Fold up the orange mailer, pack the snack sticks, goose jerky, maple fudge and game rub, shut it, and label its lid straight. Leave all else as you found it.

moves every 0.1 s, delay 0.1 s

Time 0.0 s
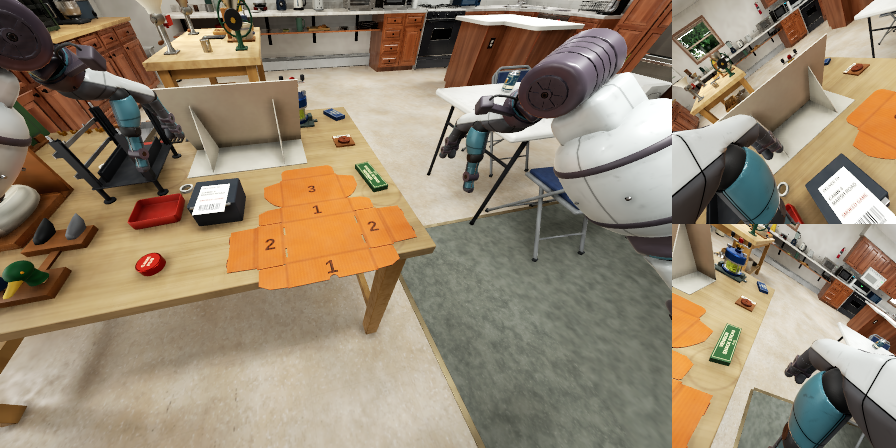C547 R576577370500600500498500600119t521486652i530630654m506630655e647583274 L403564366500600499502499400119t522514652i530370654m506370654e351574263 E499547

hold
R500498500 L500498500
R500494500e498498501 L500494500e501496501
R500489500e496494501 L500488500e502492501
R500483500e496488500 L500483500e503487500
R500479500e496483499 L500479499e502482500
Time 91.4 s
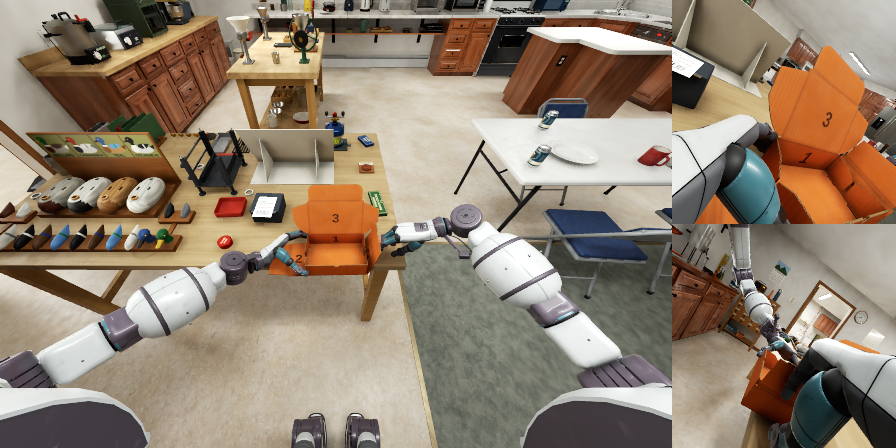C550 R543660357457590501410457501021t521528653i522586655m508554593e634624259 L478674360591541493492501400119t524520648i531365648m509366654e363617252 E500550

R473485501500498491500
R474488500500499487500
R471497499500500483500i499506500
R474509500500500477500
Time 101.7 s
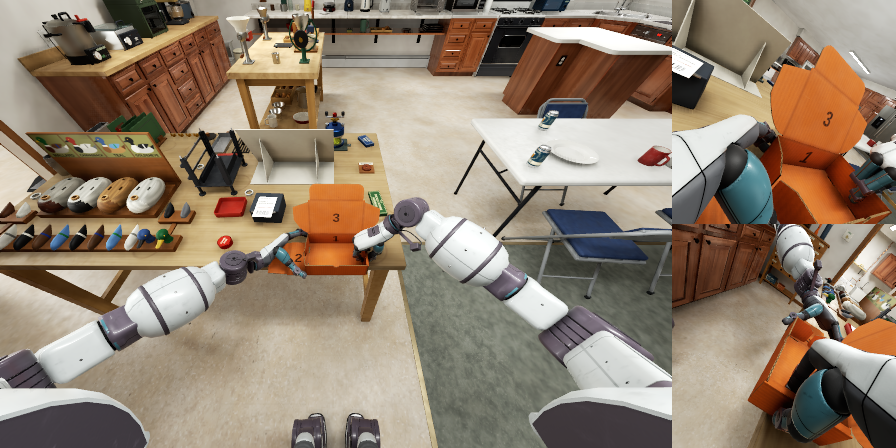C550 R528673356501600501400501498000t522547653i525572652m509557576e627622276 L478674360591541493492500400119t521527644i530357645m506356646e362616252 E500550

R500501499
Rt501515495i501493498
Ri501491497
hold
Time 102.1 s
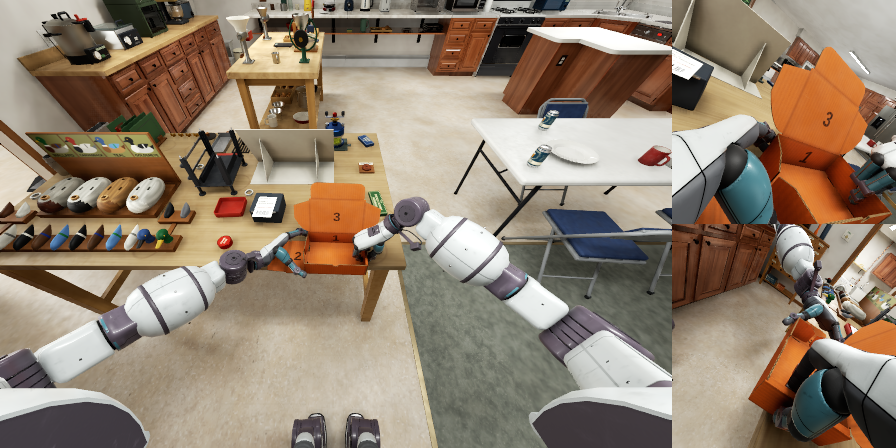C550 R528672356501600501400501498000t522549653i524574653m509557577e627622276 L477674360591541493492500400119t521527644i530357645m506356646e362616252 E500550

hold
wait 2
R500503498
R500504498
hold
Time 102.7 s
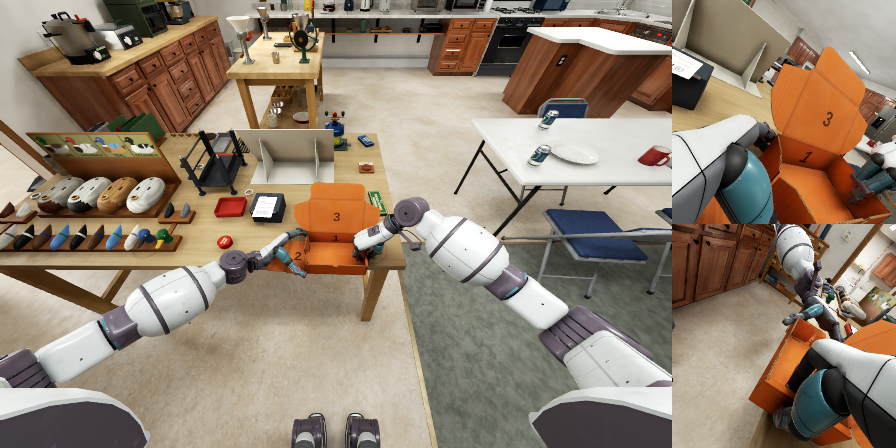C550 R528672356501600501400501498000t522549653i524574653m509557577e627622275 L477674360591541493492500400119t521527644i530357645m506356646e362616252 E500550

hold
R500500500500500500500
hold
hold
hold
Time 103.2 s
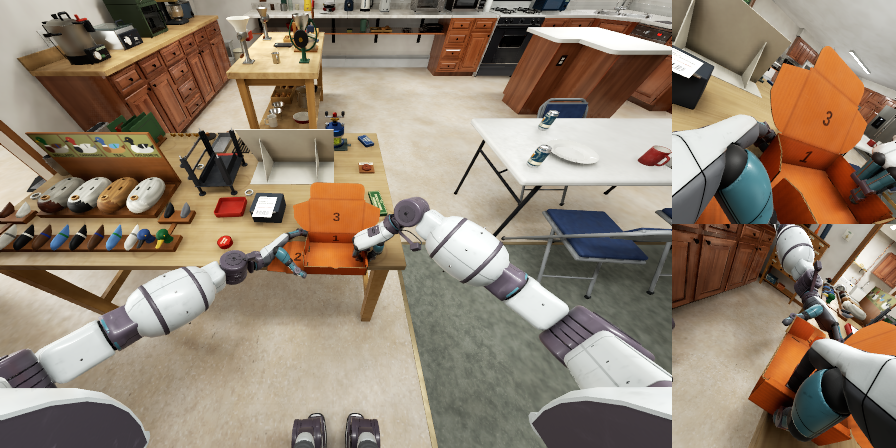C550 R528672356501600501400501498000t522549653i524574653m509557577e627622275 L478674360591541493492500400119t521527644i530357645m506356646e362616252 E500550

Rt500513496
Rt500506498i501496499m500500501
Rt500500499i500501500m500500501
Rt500499500m500501500
